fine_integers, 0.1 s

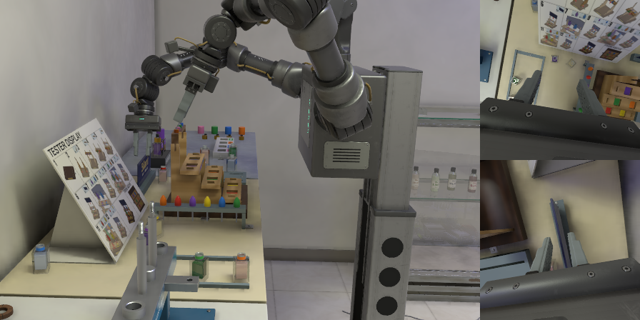R 640 -192 127, 0 34 -94, 100 -1 0, 28. L 457 291 332, 42 0 -91, 0 -100 0, 62. Base. Camera 317 1530 529, 0 -97 -24, -100 -1 2
64013,-19202,12690,-20434,-20211,-3564,2770,45740,29094,33232,30675,16,6715,6170,0,0,0

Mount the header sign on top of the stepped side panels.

63958,-19126,10773,-20432,-20211,-3560,2770,45758,29081,33228,30673,2,6696,6170,3,0,-4
